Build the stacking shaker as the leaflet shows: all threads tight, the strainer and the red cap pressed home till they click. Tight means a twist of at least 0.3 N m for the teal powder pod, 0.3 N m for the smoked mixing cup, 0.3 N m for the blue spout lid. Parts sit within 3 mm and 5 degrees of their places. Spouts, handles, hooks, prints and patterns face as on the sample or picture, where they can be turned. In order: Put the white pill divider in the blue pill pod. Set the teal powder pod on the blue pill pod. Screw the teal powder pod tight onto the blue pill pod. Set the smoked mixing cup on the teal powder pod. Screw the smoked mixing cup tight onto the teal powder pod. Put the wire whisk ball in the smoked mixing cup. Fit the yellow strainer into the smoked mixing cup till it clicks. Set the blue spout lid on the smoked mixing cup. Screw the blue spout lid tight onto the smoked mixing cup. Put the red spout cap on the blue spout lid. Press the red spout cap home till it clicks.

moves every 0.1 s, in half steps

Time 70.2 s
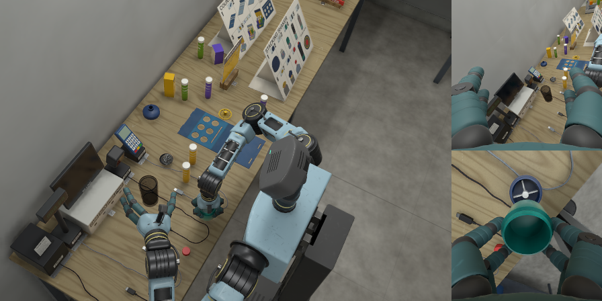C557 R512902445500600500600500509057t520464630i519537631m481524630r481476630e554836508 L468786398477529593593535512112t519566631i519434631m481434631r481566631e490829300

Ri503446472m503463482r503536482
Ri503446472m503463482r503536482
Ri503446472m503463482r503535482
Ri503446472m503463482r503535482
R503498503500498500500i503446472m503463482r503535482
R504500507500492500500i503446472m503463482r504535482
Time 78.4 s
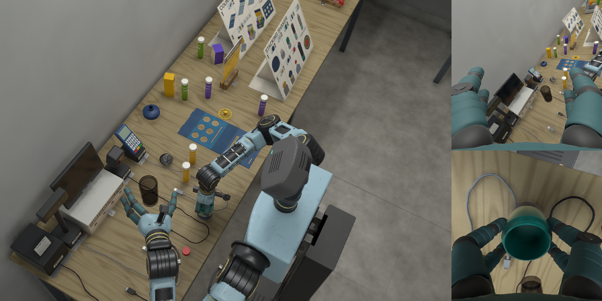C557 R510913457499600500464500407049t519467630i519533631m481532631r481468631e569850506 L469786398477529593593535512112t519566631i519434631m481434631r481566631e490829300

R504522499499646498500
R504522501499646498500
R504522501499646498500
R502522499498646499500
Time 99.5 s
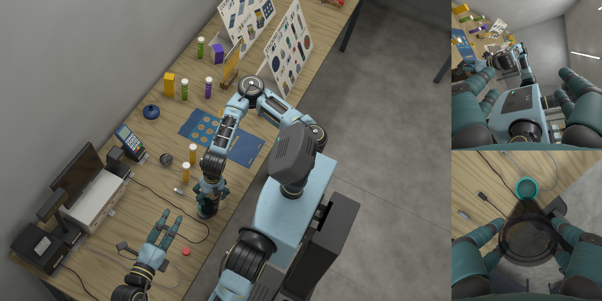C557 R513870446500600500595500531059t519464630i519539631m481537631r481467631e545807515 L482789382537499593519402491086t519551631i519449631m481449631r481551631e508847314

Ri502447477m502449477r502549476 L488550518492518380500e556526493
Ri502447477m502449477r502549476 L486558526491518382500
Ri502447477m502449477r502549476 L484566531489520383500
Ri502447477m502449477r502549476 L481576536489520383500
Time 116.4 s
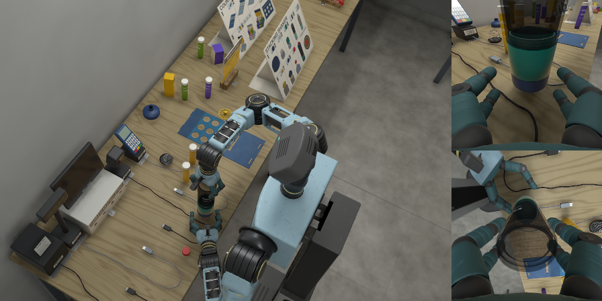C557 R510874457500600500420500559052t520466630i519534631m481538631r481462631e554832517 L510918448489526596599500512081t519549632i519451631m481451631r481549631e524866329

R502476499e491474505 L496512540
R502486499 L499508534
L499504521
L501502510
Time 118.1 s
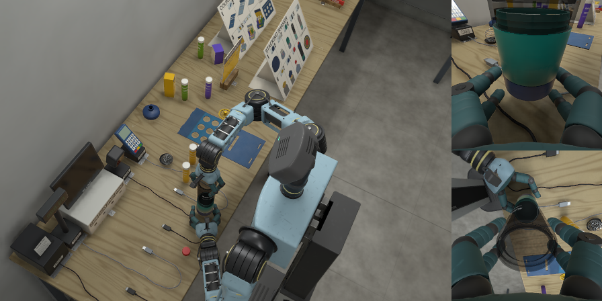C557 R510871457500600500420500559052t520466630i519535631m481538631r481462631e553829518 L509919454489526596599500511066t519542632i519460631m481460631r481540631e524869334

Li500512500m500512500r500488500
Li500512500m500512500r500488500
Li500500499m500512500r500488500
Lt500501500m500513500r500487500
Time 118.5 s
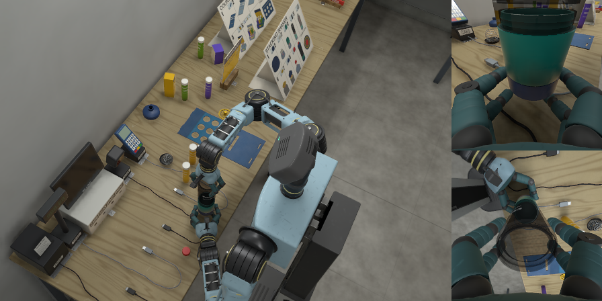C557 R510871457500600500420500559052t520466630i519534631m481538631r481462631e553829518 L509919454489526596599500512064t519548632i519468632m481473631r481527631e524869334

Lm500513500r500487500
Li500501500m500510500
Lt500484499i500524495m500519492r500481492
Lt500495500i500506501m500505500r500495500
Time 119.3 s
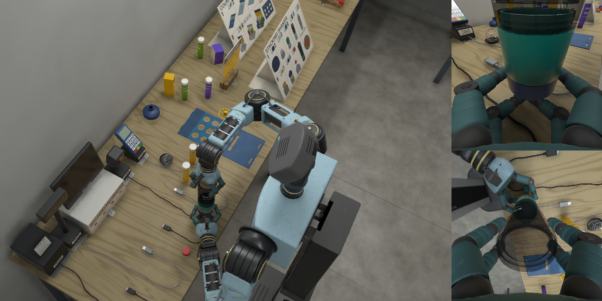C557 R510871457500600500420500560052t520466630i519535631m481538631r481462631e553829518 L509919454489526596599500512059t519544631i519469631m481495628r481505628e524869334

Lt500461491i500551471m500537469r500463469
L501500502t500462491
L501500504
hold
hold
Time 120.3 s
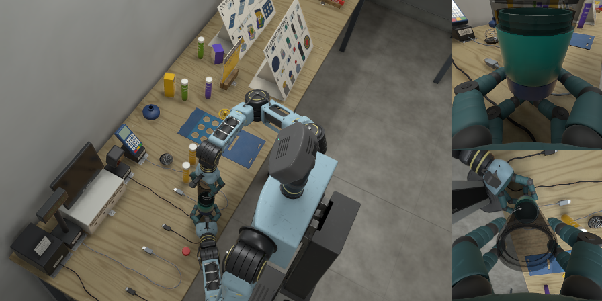C557 R510871457500600500423500563052t520466630i519534631m481538631r481462631e553829518 L509920455489526596599500511058t518543631i519469631m481495628r481505628e524869335

R502498499500526500500
R502498499500528500500
R504498499498528501500
R504498499498528501500
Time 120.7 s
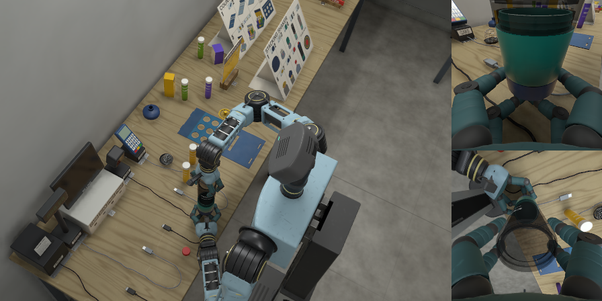C557 R510871457500600500433500574052t519466630i519534631m481538631r481462631e553830518 L509920455489526596599500511058t518543631i519469631m481495628r481505628e523869335

R504498499500528500500e499492502
R502498499500528500500e498480507
R501498498500530500500
R501498498498530501500
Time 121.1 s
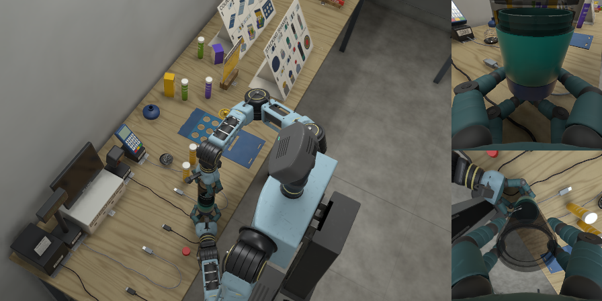C557 R510871457500600500444500583052t519466630i519534631m481538631r481462631e553828518 L509920455490526596599500511058t518543631i519469631m481495628r481505628e523869335

R502498499498528499500
R502498499498524501500
R502498499500518500500
R504498499500514500500
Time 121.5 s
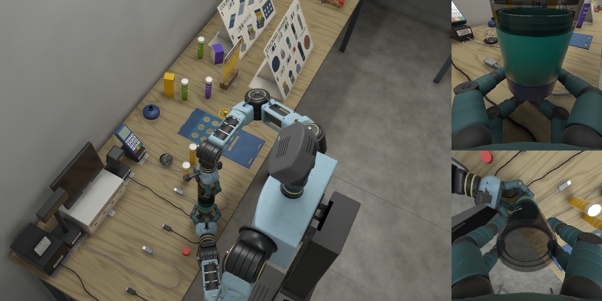C557 R510871457500600500454500589052t519466630i519534631m481538631r481462631e553828518 L509920455490526596599500510058t518543631i519469631m481495628r481505628e523869335

R504498499500512500500
R502498499498512501500
R502498499498512501500
R502498499498512501500
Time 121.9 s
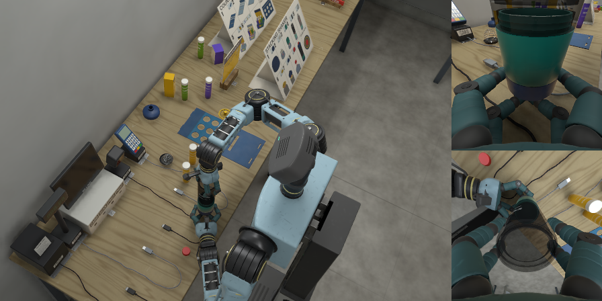C557 R510871457500600500459500591052t519466630i519534631m481538631r481462631e553828518 L509920455490526596599500510058t518543631i519469631m481495628r481505628e523869335

R502498499500510500500
R501498498500510500500
R501498498499510498500
R501498498498512501500
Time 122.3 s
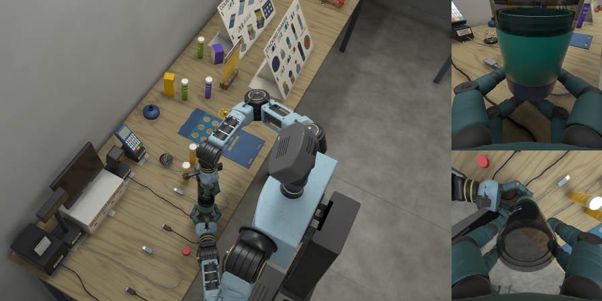C557 R510871457500600500463500593052t519466630i519534631m481538631r481462631e553829518 L509920455490526596599500510058t518543631i519469631m481495628r481505628e523869335

R504498499498514501500
R504498499498518501500
R504498499498522501500
R502498499498526501500
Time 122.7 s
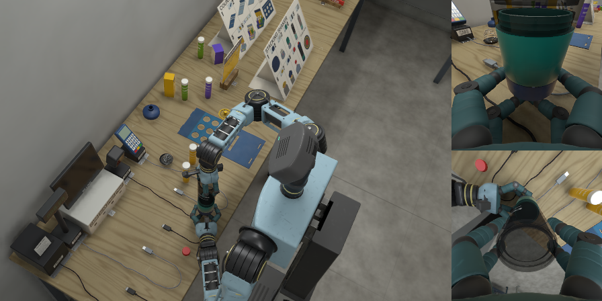C557 R510871457500600500472500596052t519466630i519535631m481538631r481462631e553829518 L509920455490526596599500510058t518543631i519469631m481495628r481505628e523869335

R501498498498530501500
R501498498500530500500
R501498498500530500500e498498501
R502498499498524501500
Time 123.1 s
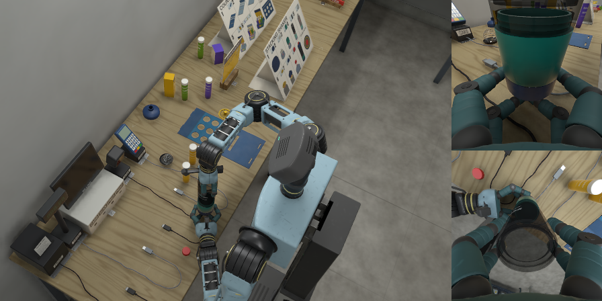C557 R510872457500600500485499599052t519466630i519534631m481538631r481462631e553830518 L509920455490526596600500510058t518542630i519468632m481495628r481505628e522869335

R502498499500502500500 L502500499500500500500t501464492i500553469m500537468
hold
R502498499500494500500
hold
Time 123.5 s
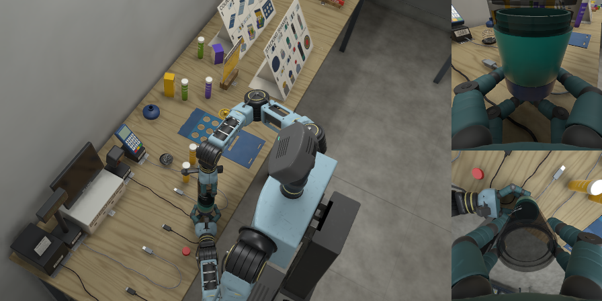C557 R509872457500600500484500599052t520466630i519534631m481538631r481462631e553829518 L509920455491526596600501509058t519542630i519467632m481496628r481505628e521868335

L502498499
Lt500468493i499550473m500534472r500466472
Lt500485499i500525493m500517490r500483490
Lt500501500i500499500m500499500r500501500
Lt500502500i500497500m500498500r500503500
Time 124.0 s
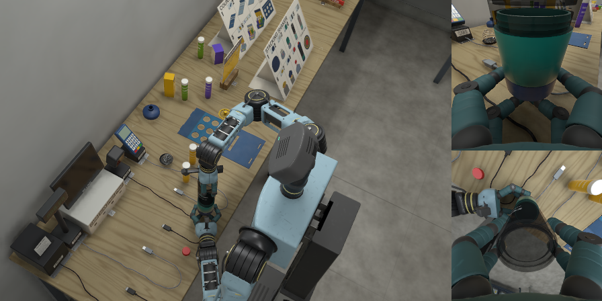C557 R510871457500600500484500599052t520466630i519534631m481538631r481462631e553829518 L509920455491526596600501509061t519543630i519466632m481494629r481506629e522869335

Lt500504500i500496500m500496500r500504500
Lt500512500i500488499m500479501r500521501
Lt500519500i500481499m500460503r500540503
Lt500511500i500488499m500463502r500536502
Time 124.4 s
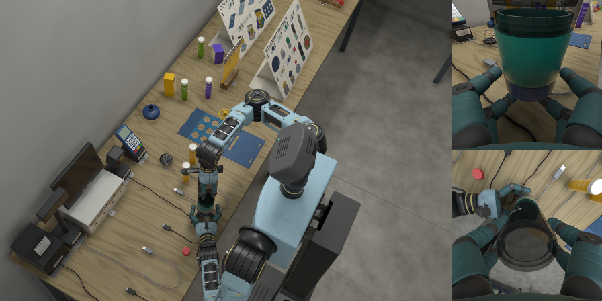C557 R510871457500600500484500599052t520466630i519534631m481538631r481462631e553829518 L509919455490526596600500510084t519556631i519455631m481476631r481525631e522869335

Lt500501500m500475500r500525500
Lt500492501
R504498499500498500500 Lt500491500
hold
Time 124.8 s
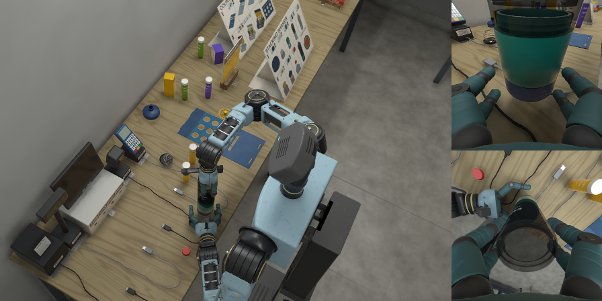C557 R510871457500600500484500599052t520466630i519534631m481538631r481462631e553829518 L509920455490526596600500510088t519553631i519450631m481452631r481549631e522869335

Lt500497500m500498500
R501508498 L501498502500498500500m500499500
R501522498 L499498502500494500500
R501540498 L499498504
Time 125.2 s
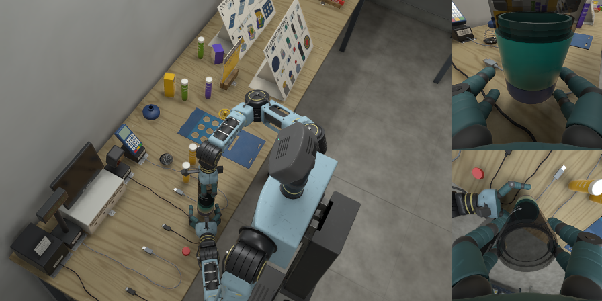C557 R510873457500600500484500599052t520466630i519534631m481538631r481462631e553830518 L509919455489526596599500511085t519551631i519450631m481450631r481549631e523869335

R503550497
R503550497 L501498502500498500500
R503540497
R502526499
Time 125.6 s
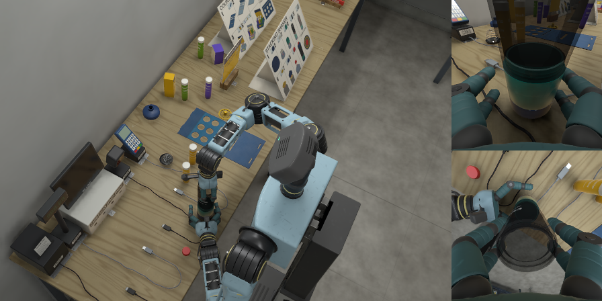C557 R510881456500600500484500599052t520466630i519534631m481538631r481462631e555833517 L509919455488526596599500513085t519551631i519450631m481450631r481549631e525870335

hold
R502504499
hold
L502500499
hold
Rt499522494i500465488m500463489r500537489 Lt500495500i500506500m500505500r500495500
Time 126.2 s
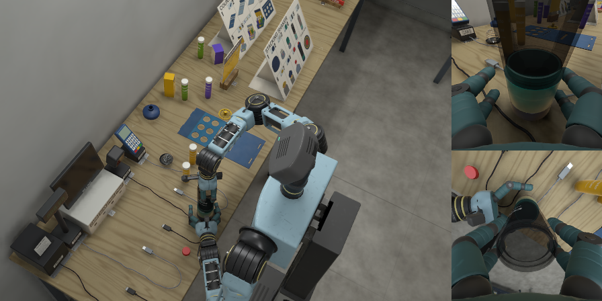C557 R510882456500600500484500599052t520466630i519534631m481538631r481462631e555834517 L509919455488526596599500513085t519551631i519450631m481450631r481549631e525870335

Rt500505499i500491499m500491499r500509499
Rt500499500i500501500m500502500r500498500 Lt500495500i500506500m500505500r500495500
Rt500497500i500503500m500503500r500497500 Lt500499500i500506500m500505500r500499500
Rt500493500i500507500m500506500r500494500 Li500506500m500505500r500501500
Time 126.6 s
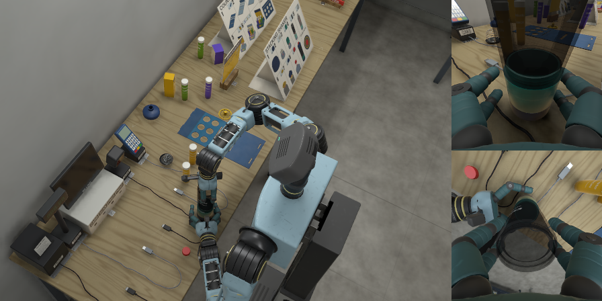C557 R510882456500600500484500599058t520463630i519537631m481541631r481459630e555834517 L509919455488526596599500513074t519546631i519456631m481456631r481546631e525870335

Rt499484501i500515500m500514500r500486500 Lt500501500i500506500m500505500r500501500
Ri500514500m500512500r500489500 Li500506500m500505500
Rt499493500i500508500m500505500r500495500 Li500505500m500505500
Rt500499500i500502500 Li500505500m500505500
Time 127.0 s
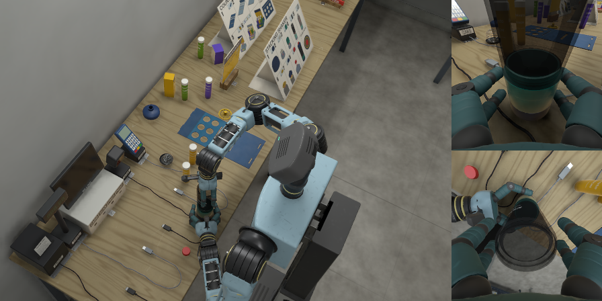C557 R510882456500600500484500599085t519449631i519550631m481552631r481448631e555834517 L509919455488526596599500513068t519547631i519463631m481461631r481547631e525870335

Rt500501500r500501500 Li500505500m500505500
Li500505500m500505500
Li500505500m500505500
Li500500501m500505500
Li500499500m500501500
Lt500489500i500515497m500514497r500483500
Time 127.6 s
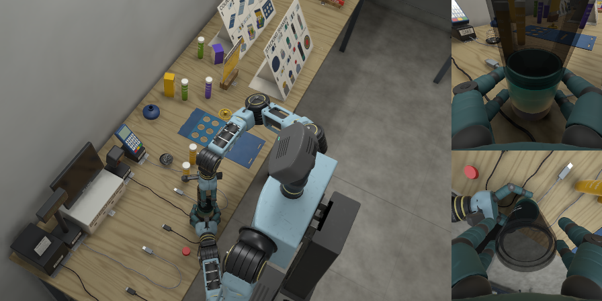C557 R510882456500600500484500599085t519450631i519551631m481551631r481449631e555834517 L509919455488526596599500513064t519547631i519467631m481467631r481547631e525870335

Lt500474497i500535488m500534488r500461494
Lt500462492i500549475m500549475r500444482
Lt500462492i500549473m500550473r500444481
Lt500464492
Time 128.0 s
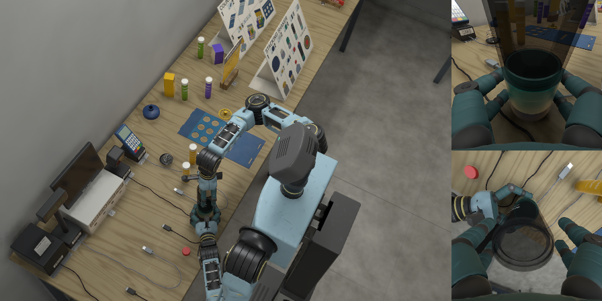C557 R510882456500600500484500599085t519450631i519551631m481551631r481449631e555834517 L509919455488526596599500513058t519543631i519469631m481469631r481544631e525870335

hold
R502494499
R502480499 Li500550472
R502460499
R502434501501498502500
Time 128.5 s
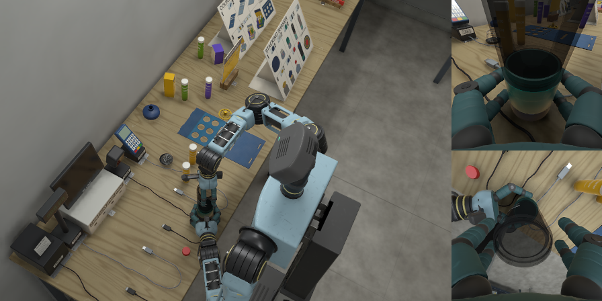C557 R510880456500600500484500599085t519450631i519551631m481551631r481449631e555833517 L509919455488526596599500513058t519543630i519469631m481469631r481544631e525870335

R506410507499496504500e492460510
R515386519498490507500e506432529
R518380537494486510500e526426543
R507402562495484512500
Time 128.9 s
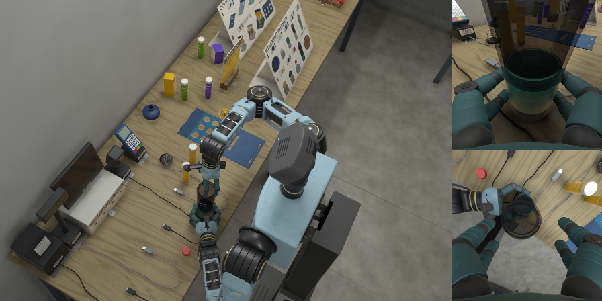C557 R511864459496600499480500598085t519450631i519551631m481551631r481449631e555824521 L509919455488526596599500513058t519543630i519469631m481469631r481544631e525869335

R488434584495484512500
R466472605496486509500 L502500499
R449498617498488507500
R437518627498492507500
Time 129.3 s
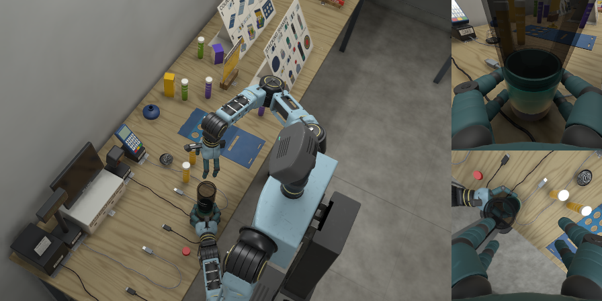C557 R507856474491599495471502596085t519450631i519550631m481551631r481449631e565820528 L509919455488526596599500513058t519543630i519469631m481469631r481544631e525870335

R430530631500492506500
R428542631500494506500
R425552628500494506500
R425562622500494506500
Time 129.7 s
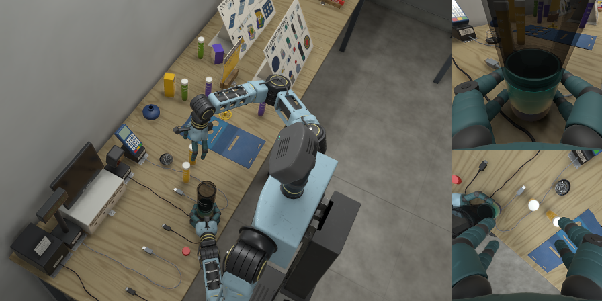C557 R495862494489599493468503595085t519450631i519550631m481551631r481449631e570821529 L509919455488526596599500513058t519543630i519469631m481469631r481544631e525869335

R427572611500492508500
R429584596501490510500
R432598579501490510500
R437616559499488513500
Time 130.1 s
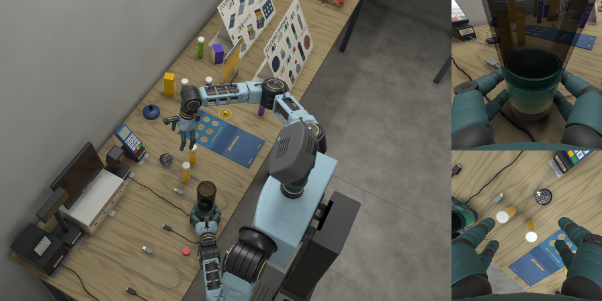C557 R483874511485599491463503593085t519450631i519551631m481551631r481449631e567825527 L509919455488526596599500513058t519543630i519469631m481469631r481544631e525869335

R440628539499488513500 L502500499502500499500
R445638525500486515500
R452632513499488513500
R462608506501490510500
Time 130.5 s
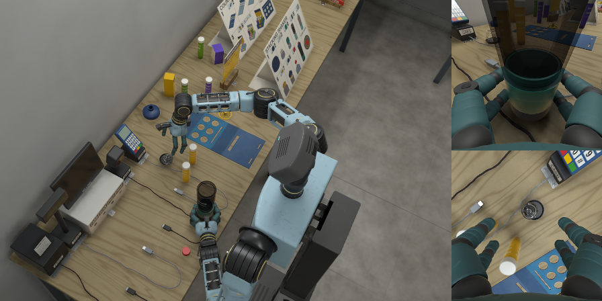C557 R474895517480597488456502590085t519450631i519550631m481551631r481449631e561832522 L509919455488526596599500513058t519543630i519469631m481469631r481544631e525869335

R476576502500494508500
R487542499502496506500
hold
hold
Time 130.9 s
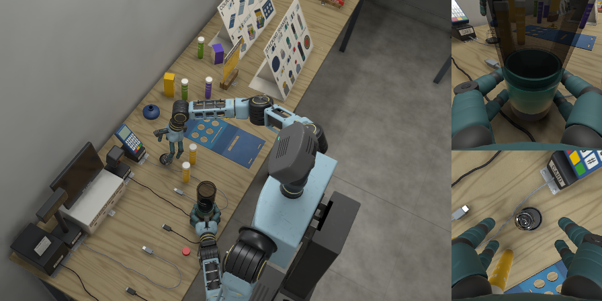C557 R470904517477597488453500588085t519450631i519550631m481551631r481449631e558836518 L509919455488526596599500513058t519543630i519469631m481469631r481544631e525870335

hold
hold
hold
R503508495t500503500i500497500m500497500r500504500
R504520491t500513500i500487500m500487500r500513500
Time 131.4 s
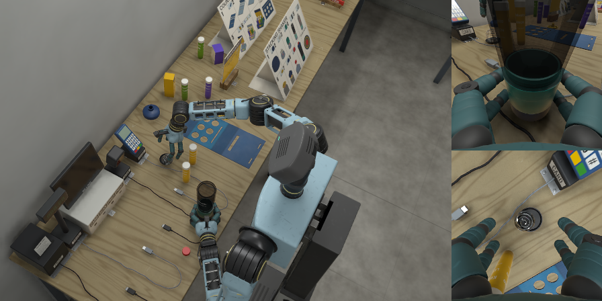C557 R470905517477597488453500588081t519452631i519549631m481549631r481451631e558836518 L509919455488526596599500513058t519543630i519469631m481469631r481544631e525869335

R505534488t500513500r500513500
R503542489t500502500i500498500m500498500r500503500
R502546491t500510499i500484499m500484499r500516499
R501546496t500503500i500496500m500495500r500504500
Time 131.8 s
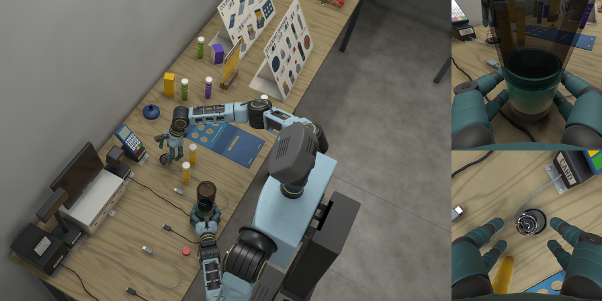C557 R471912516477597488453500588055t519464631i519535631m481536631r481465631e557839516 L509919455488526596599500513058t519543630i519469631m481469631r481544631e525869335

R499546496t500513499i500481498m500481498r500519498
R499544498t500499500i500502500m500502500r500497500
R497540497e482508478
R499534498t500495501r500492501
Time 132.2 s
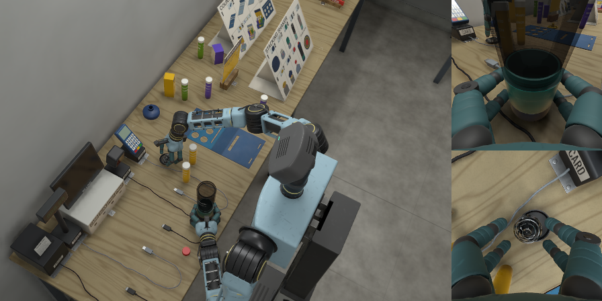C557 R470919515477597488453500588052t519465630i519533631m481533631r481466631e555841512 L509919455488526596599500513058t519543630i519469631m481469631r481544631e525869335

R499522498
R502512499
hold
hold
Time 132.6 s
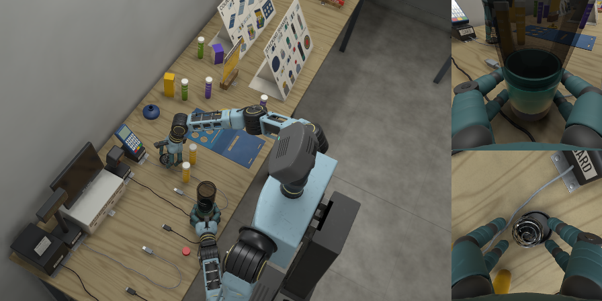C557 R470922515477597488453500588055t519464631i519535631m481536631r481464631e554842511 L509919455488526596599500513058t519543630i519469631m481469631r481544631e525869335

hold
Rt500505500i500495500m500495500r500505500
hold
Rt500505500i500495500m500495500r500505500
Rt500505500i500495500m500495500r500505500
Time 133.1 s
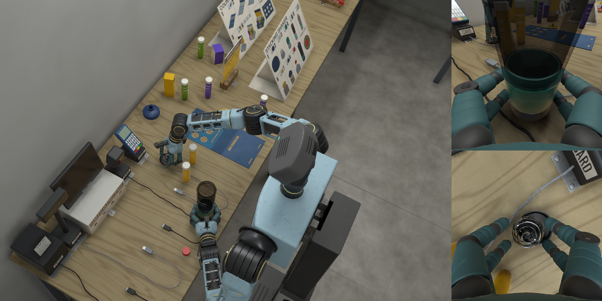C557 R470922515477597488453500588045t519469631i519531631m481531631r481469631e554842511 L509919455488526596599500513058t519543630i519469631m481469631r481544631e525869335

Rt500505500i500495500m500495500r500505500
Rt500505500i500495500m500495500r500505500
Rt500506500i500495500m500495500r500505500 Lr501446480
Rt500506500i500495500m500495500r500506500
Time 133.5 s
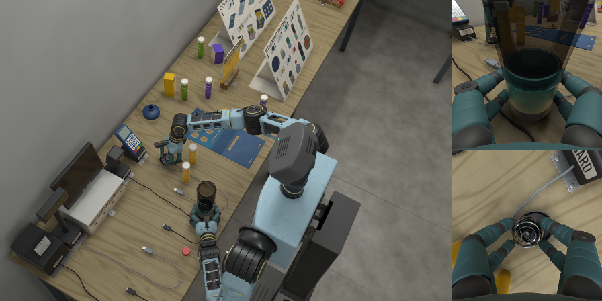C557 R470922515477597488453500588033t519476631i519525631m481525631r481474631e554842511 L509919455488526596599500513058t519543630i519469631m481469631r481544631e525869335

Rt500506500i500495500m500495500r500506500
Rt500506500i500495500m500495500r500506500
Rt500501500i500498500m500499500r500506500
Rt500502499m500498499r500502499
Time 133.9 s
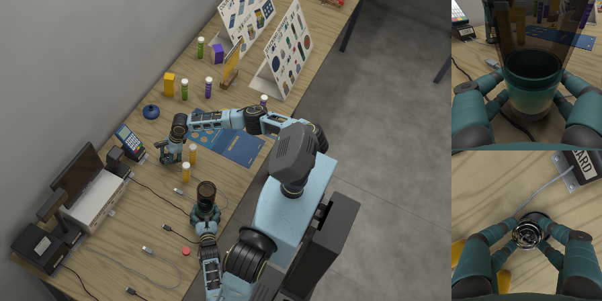C557 R470921515477597488453500588027t519480632i519523631m481523631r481479632e554842511 L509919455488526596599500513058t519543630i519469631m481469631r481544631e525869335

Rt500506498i500491498m500492498r500507498
Rt500510496i500485495m500485495r500513495
Rt500508497i500487496m500487496r500511496
hold
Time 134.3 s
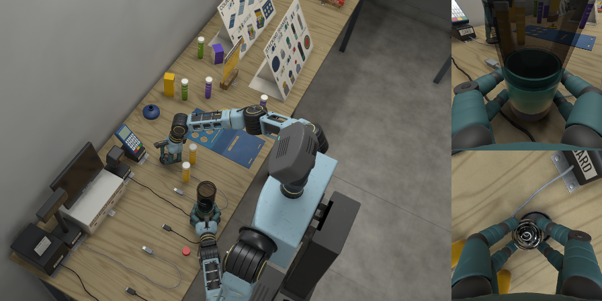C557 R470921515477597488453500588023t519482630i519521631m481521631r481481631e554842511 L509919455488526596599500513058t519543630i519469631m481469631r481544631e525869335

Rm500489497
hold
hold
hold
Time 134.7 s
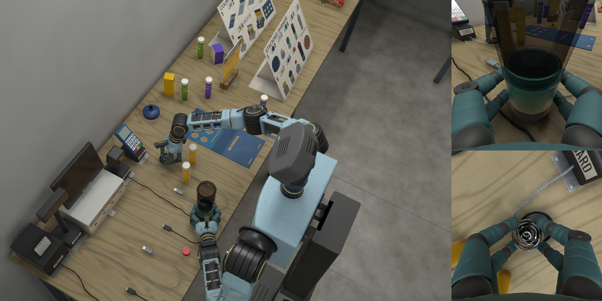C557 R470921515477597488453500588023t519482630i519521631m481521631r481481631e554842511 L509919455488526596599500513058t519543630i519469631m481469631r481544631e525869335

hold
hold
R502482499
R502462499
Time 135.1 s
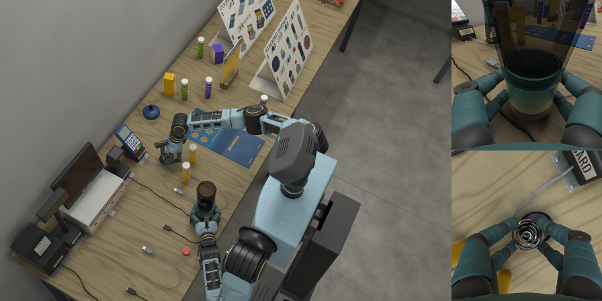C557 R470920515477597488453500588023t519482630i519521631m481521631r481481631e554842511 L509919455488526596599500513058t519543630i519469631m481469631r481544631e525869335

R506430507
R512402513498498501500
R519374526497496503500i500488496m500488496r500511496
R529356531495494504500t499508498i500487496m500486496r500513496e549446559
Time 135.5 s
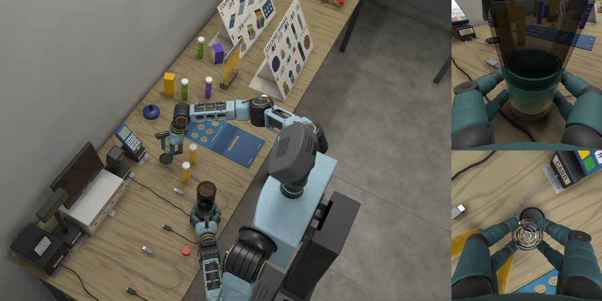C557 R472905518476596487452500588022t519482630i519521631m481521631r481481631e559838517 L509919455488526596599500513058t519543630i519469631m481469631r481544631e525869335

R542350532490490509500t499509498i500485495m500485495r500514495
R557356526485486512500t499509497i500484494m500484494r500515494
R579374516477478521500r500515495
R597392507469470529500
